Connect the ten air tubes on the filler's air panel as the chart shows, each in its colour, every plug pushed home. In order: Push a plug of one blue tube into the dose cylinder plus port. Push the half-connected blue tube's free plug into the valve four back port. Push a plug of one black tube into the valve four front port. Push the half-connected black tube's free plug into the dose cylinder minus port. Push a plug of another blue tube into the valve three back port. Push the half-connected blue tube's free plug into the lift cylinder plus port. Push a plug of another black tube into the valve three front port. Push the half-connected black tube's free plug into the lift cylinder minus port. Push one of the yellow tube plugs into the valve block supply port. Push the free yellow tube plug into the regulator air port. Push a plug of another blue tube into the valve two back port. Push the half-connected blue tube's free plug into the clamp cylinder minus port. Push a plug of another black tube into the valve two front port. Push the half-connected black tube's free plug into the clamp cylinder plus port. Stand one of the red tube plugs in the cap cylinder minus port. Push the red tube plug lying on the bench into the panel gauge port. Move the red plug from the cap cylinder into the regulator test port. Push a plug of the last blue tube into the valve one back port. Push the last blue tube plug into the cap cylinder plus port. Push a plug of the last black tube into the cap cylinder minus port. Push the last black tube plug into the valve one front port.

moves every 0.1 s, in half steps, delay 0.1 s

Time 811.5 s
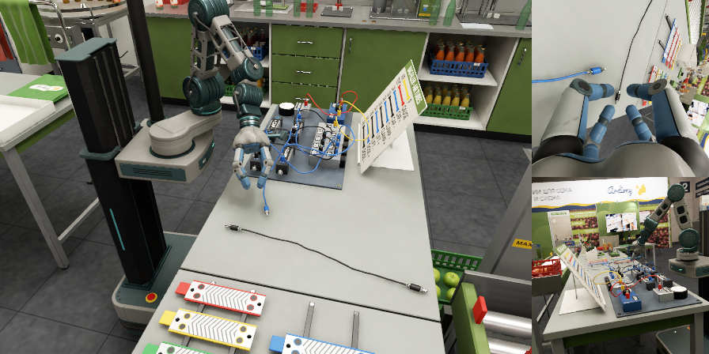C536 R491660458507568427435448445035t500473657i528500658m500527657r473500657e459564543

R541542488482502499500
R536554488479502498500e587552465
R525556491484500498500e571552473
R511552495e549544478
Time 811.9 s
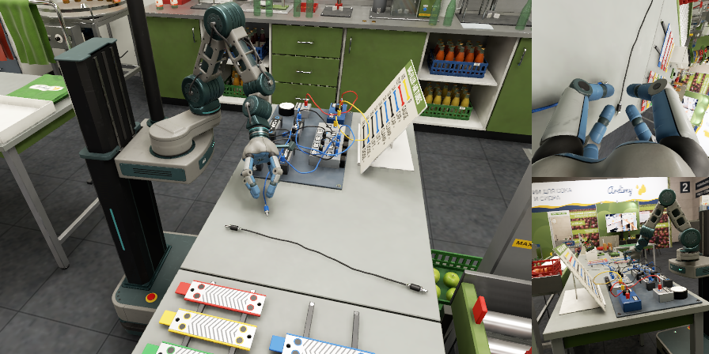C536 R499669456507559419434443452035t500473657i528500658m500527657r473500657e475573536

R503540497
R499528498t500501500i499500500
R500520500t500504499i494500498m500495498r505500498
R500516500t500503500i497500500m500497500r503500500
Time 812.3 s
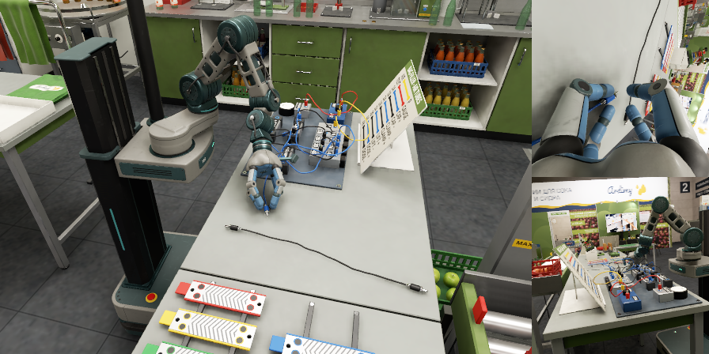C536 R500677455507557418433442453035t500473657i527500658m500527657r473500657e480578533

R500516500t500503499i493500497m500493498r506500498
R500518500t500506497i487500494m500488495r511500495
R497516499t500508496i483500492m500484492r514500493
hold
